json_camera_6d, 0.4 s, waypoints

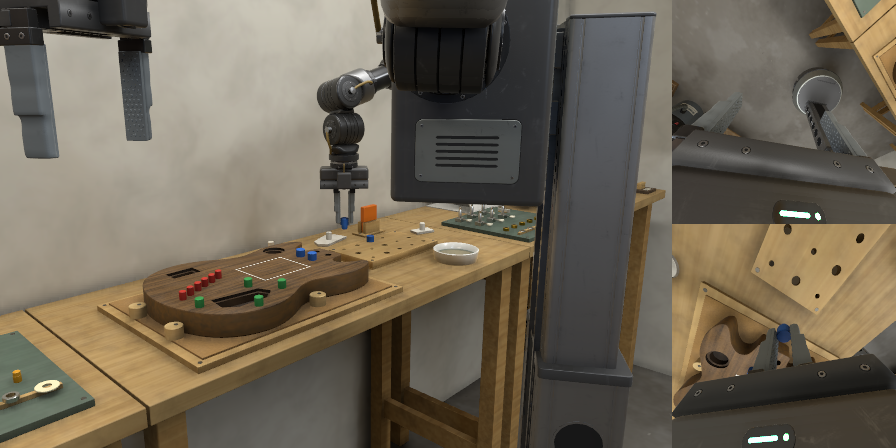R 20 -15 1390, 1 97 24, 100 -1 -1, 18. L -186 -71 456, 1 97 24, 23 -24 94, 110. Base. Camera 443, -1 -97 -24
{"right": {"position": [0.020, -0.015, 1.390], "rotation": [0.006, -0.244, 0.970, 1.000, -0.011, -0.009], "gripper": 0.018}, "left": {"position": [-0.186, -0.071, 0.456], "rotation": [-0.972, -0.045, 0.229, 0.233, -0.235, 0.944], "gripper": 0.110}, "base": [0.000, 0.000, 0.000]}

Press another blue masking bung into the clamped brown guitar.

{"right": {"position": [-0.035, 0.002, 1.330], "rotation": [0.006, -0.240, 0.971, 1.000, -0.009, -0.008], "gripper": 0.009}, "left": {"position": [-0.187, -0.070, 0.456], "rotation": [-0.972, -0.045, 0.229, 0.233, -0.236, 0.943], "gripper": 0.110}, "base": [0.000, 0.000, 0.000]}
